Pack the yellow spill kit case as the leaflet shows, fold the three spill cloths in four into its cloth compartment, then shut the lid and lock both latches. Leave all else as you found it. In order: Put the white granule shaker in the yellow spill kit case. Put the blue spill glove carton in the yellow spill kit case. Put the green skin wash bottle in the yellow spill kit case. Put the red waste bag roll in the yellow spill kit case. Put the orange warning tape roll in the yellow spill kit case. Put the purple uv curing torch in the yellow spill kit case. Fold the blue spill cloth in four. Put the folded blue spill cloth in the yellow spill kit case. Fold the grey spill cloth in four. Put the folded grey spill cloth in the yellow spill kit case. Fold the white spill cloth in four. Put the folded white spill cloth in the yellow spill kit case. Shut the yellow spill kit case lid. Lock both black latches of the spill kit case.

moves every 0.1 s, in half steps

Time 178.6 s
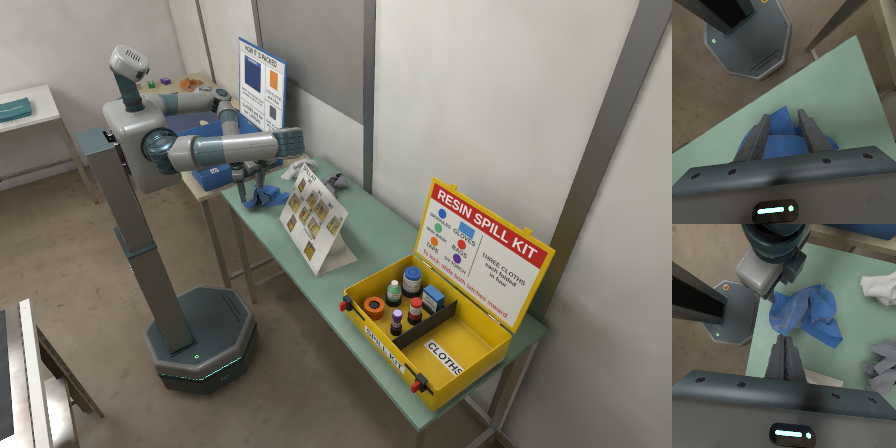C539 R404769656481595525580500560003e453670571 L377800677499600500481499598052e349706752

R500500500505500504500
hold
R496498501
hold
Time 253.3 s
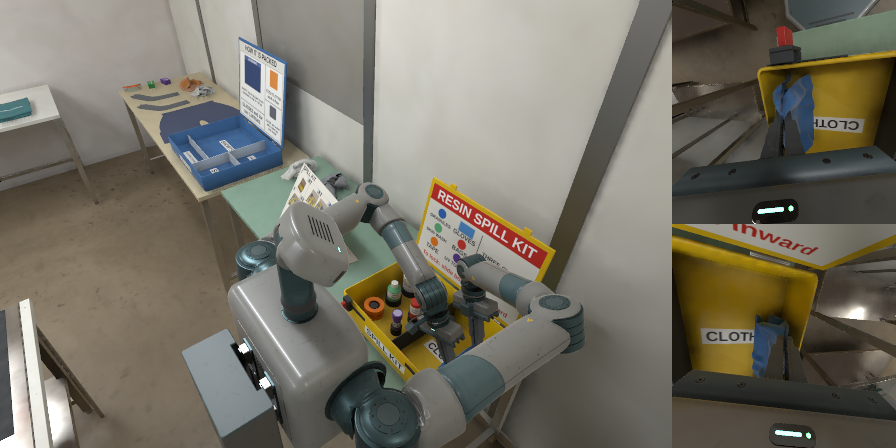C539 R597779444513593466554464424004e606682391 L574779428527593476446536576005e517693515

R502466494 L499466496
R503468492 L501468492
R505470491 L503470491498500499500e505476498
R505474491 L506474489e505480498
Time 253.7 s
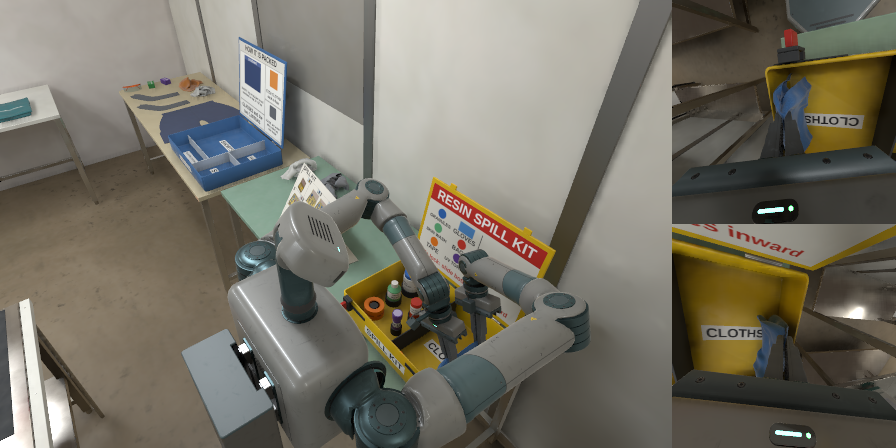C539 R598774443513593466554464424004e607679389 L575774427527593475446536576005e517689515

R505480491 L505480491
R502486494 L503486492
hold
hold
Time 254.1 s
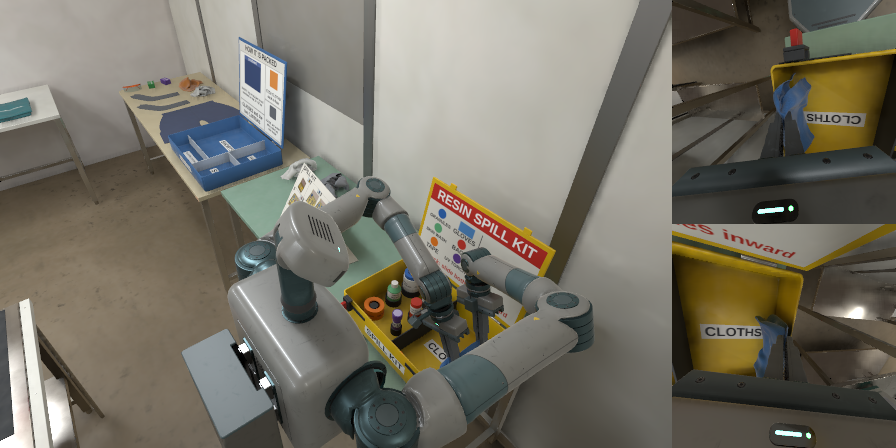C539 R599772442513593466554464424004e608677388 L575772426527593475446536576005e518687514

hold
hold
hold
hold
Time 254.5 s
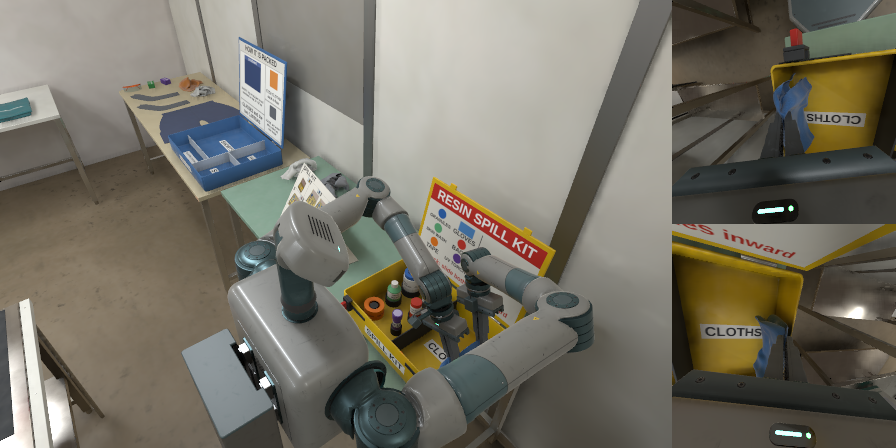C539 R599772442513593466554464424004e608677388 L575772426527593475446536576005e518687514

hold
hold
hold
hold
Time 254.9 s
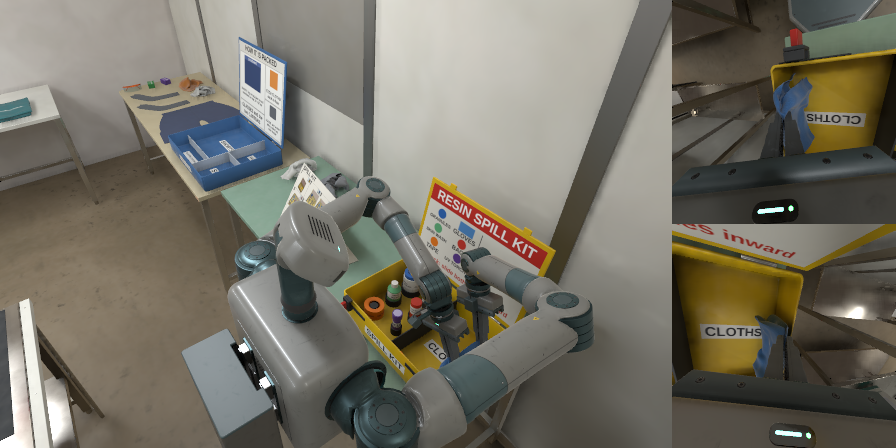C539 R599772442513593466554464424004e608677388 L575772426527593475446536576005e518687514

hold
hold
R500500500 L498500499
R499504502 L497504501
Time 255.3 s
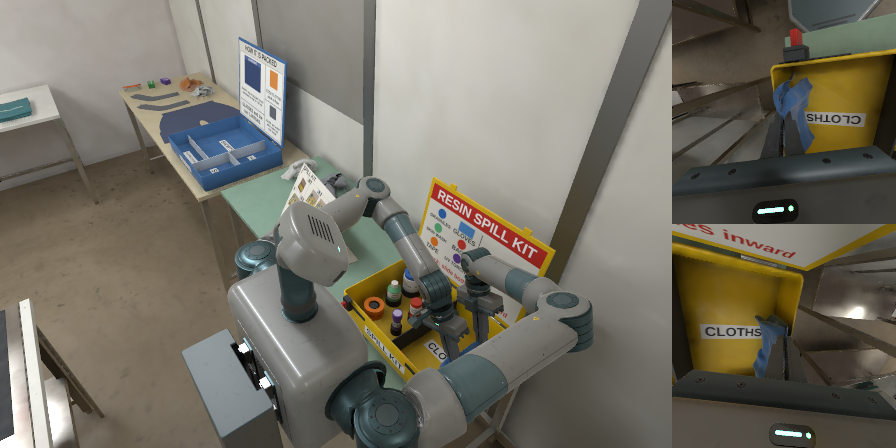C539 R599772442513593466554464424004e608677388 L575772426527593475446536576005e518687514

R499510504 L497510503
R495516507 L496516505502500501500
R495520507 L495518507
R495520509 L495520507
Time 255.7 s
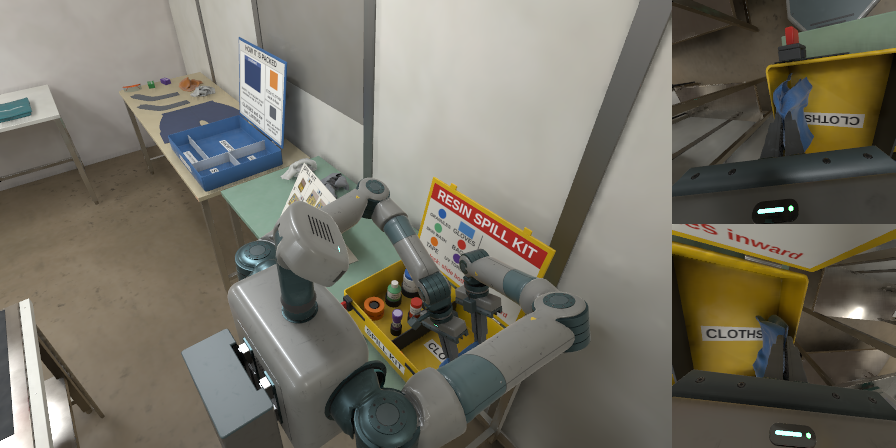C539 R598775443513593466554464424004e607679389 L575775427527593476446535576005e518688515

R495520509 L493520508
R490518511 L488518511
R485514518 L483514519
R481510525 L479510524
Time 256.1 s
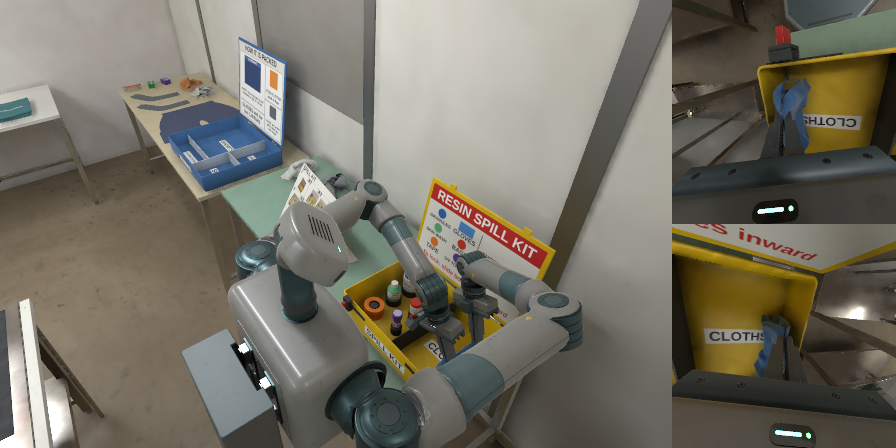C539 R597778446513593466554464424004e606682392 L574778430527593476446535576005e516690516

R477506530 L477508530
R476506532 L474508531
R476508532 L474508531
R476510532 L474510531
